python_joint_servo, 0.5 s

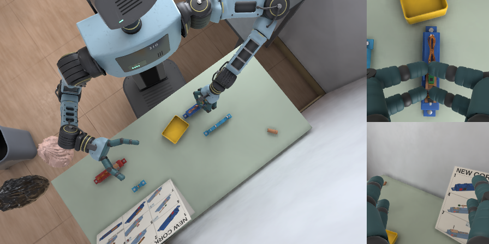R joints -17 23 32 144 -92 60 -125, 424 -221 331, 74 67 -8, 67 -74 4, 112, tips 19 -66 131, 19 66 131, -19 66 131, -19 -66 131. L joints 88 75 -122 135 -105 37 -110, 322 141 62, 9 -51 -86, -98 -18 0, 0, tips 19 7 108, 19 -7 108, -19 -9 109, -19 9 109. Torso joints 691. Base. Camera 503 -39 1221, -12 6 -99, 45 89 0
right.servo_j([-0.290, 0.403, 0.565, 2.509, -1.606, 1.052, -2.177])
right.gripper.move(0.112)
right.move_thumb(0.019, -0.066, 0.131)
right.move_index(0.019, 0.066, 0.131)
right.move_middle(-0.019, 0.066, 0.131)
right.move_ring(-0.019, -0.066, 0.131)
left.servo_j([1.541, 1.304, -2.137, 2.364, -1.834, 0.653, -1.924])
left.gripper.move(0.000)
left.move_thumb(0.019, 0.007, 0.108)
left.move_index(0.019, -0.007, 0.108)
left.move_middle(-0.019, -0.009, 0.109)
left.move_ring(-0.019, 0.009, 0.109)
torso.move(0.691)
base.move(0.000, 0.000, 0.000)

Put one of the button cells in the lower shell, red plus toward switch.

left.servo_j([1.519, 1.299, -2.149, 2.362, -1.865, 0.636, -1.918])
left.move_thumb(0.019, 0.005, 0.108)
left.move_index(0.019, -0.005, 0.107)
left.move_middle(-0.019, -0.007, 0.107)
left.move_ring(-0.019, 0.007, 0.107)
